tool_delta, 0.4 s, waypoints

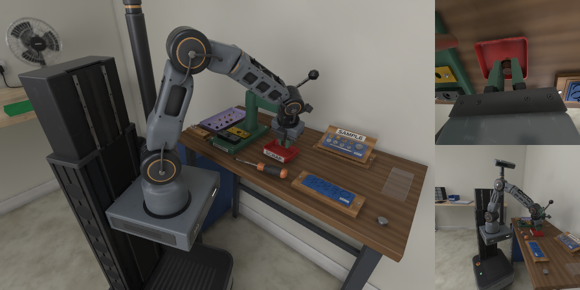R 243 439 721, 15 94 31, 73 11 -68, 17. Base. Camera 1345, -1 53 85, 100 1 0

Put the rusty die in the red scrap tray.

R500499529500500504484 B500500500
